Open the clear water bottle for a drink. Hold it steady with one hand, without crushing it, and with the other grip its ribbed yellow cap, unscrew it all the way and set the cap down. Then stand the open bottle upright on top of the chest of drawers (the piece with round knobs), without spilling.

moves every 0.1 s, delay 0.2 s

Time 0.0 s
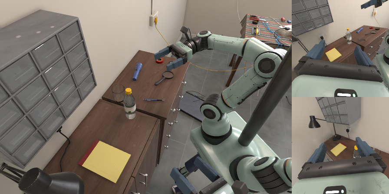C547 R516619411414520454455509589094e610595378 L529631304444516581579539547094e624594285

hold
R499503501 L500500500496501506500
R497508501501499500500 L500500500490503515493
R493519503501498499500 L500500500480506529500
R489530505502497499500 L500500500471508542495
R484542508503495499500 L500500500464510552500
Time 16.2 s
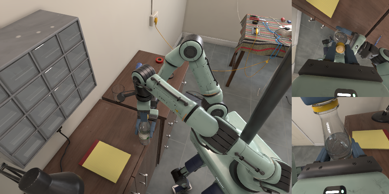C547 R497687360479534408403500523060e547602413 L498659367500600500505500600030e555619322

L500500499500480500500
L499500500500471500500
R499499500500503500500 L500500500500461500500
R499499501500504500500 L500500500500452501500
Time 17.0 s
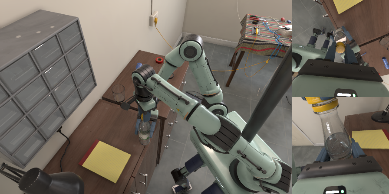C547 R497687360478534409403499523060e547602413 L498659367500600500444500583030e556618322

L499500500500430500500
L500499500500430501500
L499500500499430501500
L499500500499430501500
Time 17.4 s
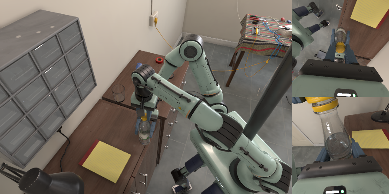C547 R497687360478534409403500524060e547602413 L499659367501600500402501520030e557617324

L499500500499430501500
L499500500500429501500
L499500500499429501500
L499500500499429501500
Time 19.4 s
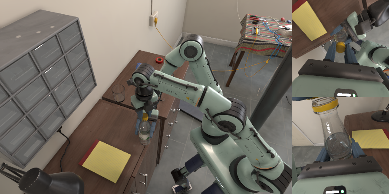C547 R497687360478535409403500524060e547602413 L498659367500600500582500557030e565613335

L500496500
R500499500500499500500 L500496500
R500499500
hold
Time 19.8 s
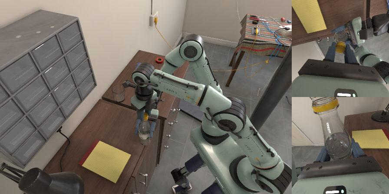C547 R497687360478534409403500524060e547602413 L498658367500600500574500567030e565613336

hold
L500498500500501500500
L500495500500503500500
L500491500500505500500
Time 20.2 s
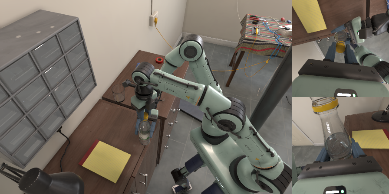C547 R497687360479534409403500523060e547602413 L498657367500600500574500567030e565614336

R500499501 L500489501500508500500
R500499504500501500500 L500489502500510500500
R499499509500502500500 L499490503500512500500
R498499517500505500500 L499493504500513500500
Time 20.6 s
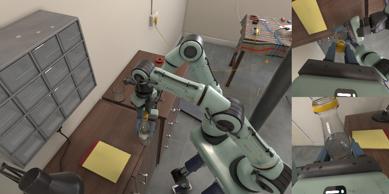C547 R497687360479534409403500523060e547602413 L498654368500600500578500563030e564614336

R496499525500508500500 L498496506500514500500
R495499535500511500500 L498498506500514500500
R494499545500514500500 L498499506500514500500
R493499553500516500500 L498503507500513500500
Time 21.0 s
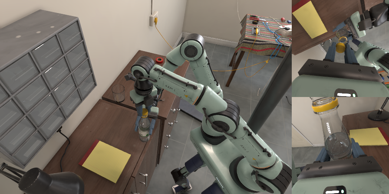C547 R496687367472534410405500530060e549601414 L498652369500600500587500549030e561618338

R491499560500519500500 L498509507500513500500
R491499563500520500500 L498523508500513500500
R491499565500520500500 L498536508500514500500
R491498565500520500500 L498551509500514500500
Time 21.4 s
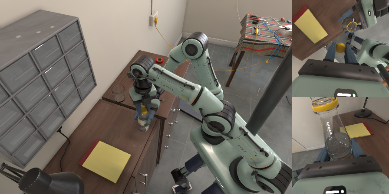C547 R494687383457534416411500546060e551601416 L497653371500600500593500537030e560620339

R492498565500520500500 L498562509500514501500e503494495
R491498565500520500500 L497569509500513501500e499500497
R492499565500520500500 L497571509500513500500
R492499565500520500500 L497571510500514500500
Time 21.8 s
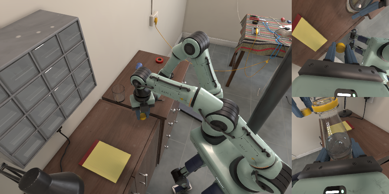C547 R491686407437534430425500567060e552602419 L496673374500600500598500520030e561618338

R493499566500521500500 L497571510500514500500
R492499566500521500500 L497569508501513500500
R493498566500521500500 L498565507501511500500
R493499565500520500500 L499556506501509500500
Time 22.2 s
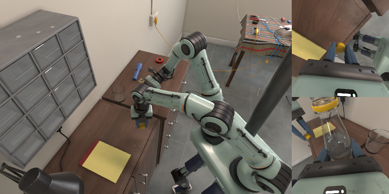C547 R488686428423534446443500582060e550604422 L495696378500600499600500505030e558623340

R494499564501519500500 L499546505500507500500
R494500558501518500500 L499533503
R495502552500516500500 L500524501
R496504541500513500500 L500515500
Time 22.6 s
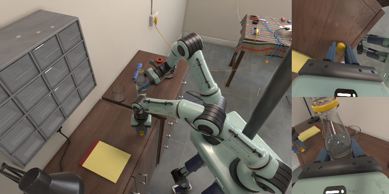C547 R486686447414534462459500591060e547606424 L495712379500600500600500496030e555628342

R498507532500510500500 L500509500
R499509521500507500500
R500511512 L500502500500500501526
R500511505
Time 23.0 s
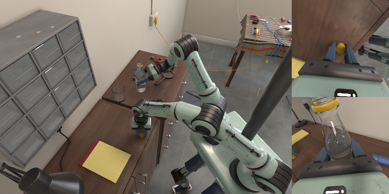C547 R485688461410534475473500596060e544610427 L495717379500600500600500495030e554630343

R499511501
R500510500
R500509500 L500499500
R500506500 L500495500501500501500
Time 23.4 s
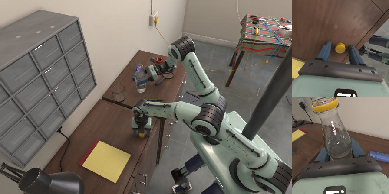C547 R485692463409534477475500597060e542613429 L495717379500600500600500495056e554630343

R500503500 L501487499502500503500
L504475498504500507500
L508464495506500510500
L516455491508500513500
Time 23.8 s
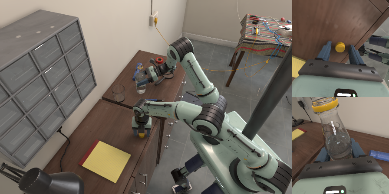C547 R485693463409534477475500597060e540615430 L495714379497600502600503495056e556627341

L523450487509500515500
L528451485509500516500
L528457485508500514500
L523468487506500511500
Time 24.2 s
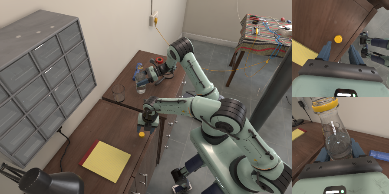C547 R485693463409534477475500597060e540615430 L500701376483598510598517496056e564614335

L516478490504500507500
L509488495
hold
hold
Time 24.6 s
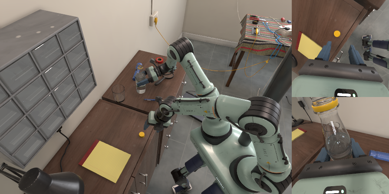C547 R485693463409534477475500597060e540615430 L507690372471594517595530498056e578601325

L500500500500500500500
hold
hold
hold
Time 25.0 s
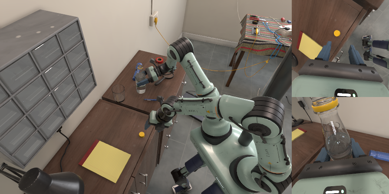C547 R485693463409534477475500597060e540615430 L508689372470594517595531498056e580600324

R500502500500500500534
hold
hold
hold
R502499500
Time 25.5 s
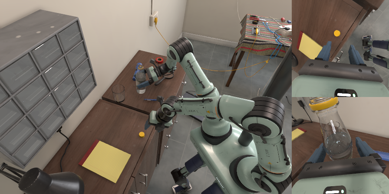C547 R485694463409534477475500597094e540615430 L508689372470594517595530498056e580600324

R506498501
R514496503
R523493506
R532489509
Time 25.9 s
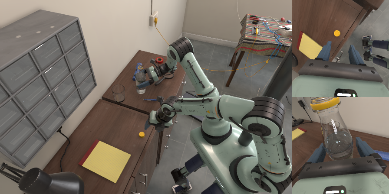C547 R486694463409534477475500597094e540615430 L508689372470594517595530498056e580600324

R539486510
R544481511
R546475512
R544471511
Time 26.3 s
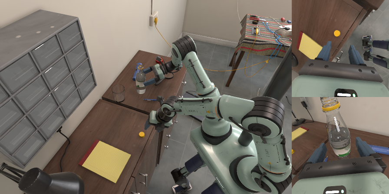C547 R498689466409534477475500597094e545612431 L508689372470594517595530498056e580600324

R540469510
R532472508
R523478506
R514486504
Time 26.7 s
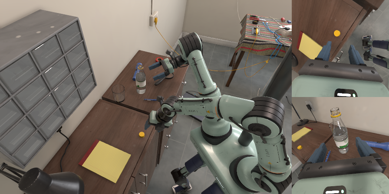C547 R510681469409534477476500597094e549609431 L508689372470594517595530498056e580600324

hold
hold
hold
hold
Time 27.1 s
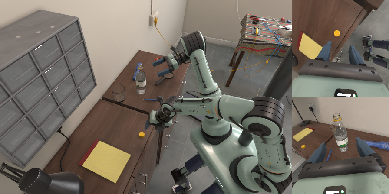C547 R515676470409534477475500597094e552607430 L508689372470594517595530498056e580600324

hold
hold
hold
hold
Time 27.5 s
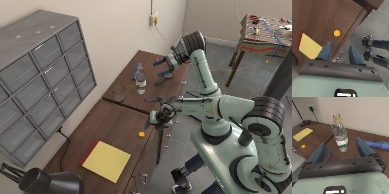C547 R515676470409534477475500597094e552607430 L508689372470594517595530498056e580600324

hold
hold
hold
hold
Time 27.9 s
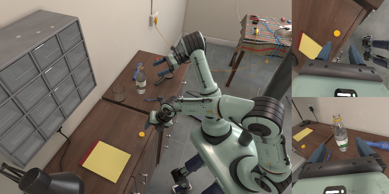C547 R515676470409534477475500597094e552607430 L508689372470594517595530498056e580600324

done
